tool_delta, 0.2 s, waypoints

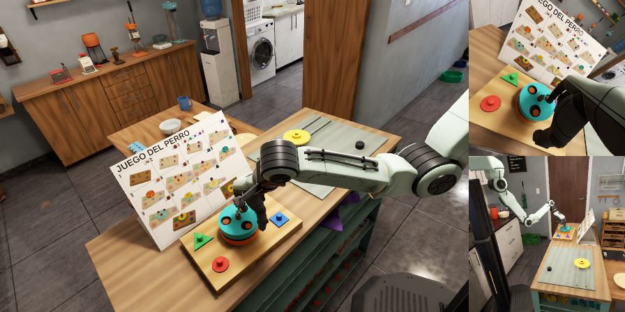R -26 561 474, 4 100 -9, -51 10 86, 46, tips 20 11 148, 20 101 149, 8 52 89, -13 48 80. Base. Camera 1590, -8 59 80, 99 13 0

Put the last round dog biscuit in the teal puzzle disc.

R496498497503496483500t500500500m500500500r500500499
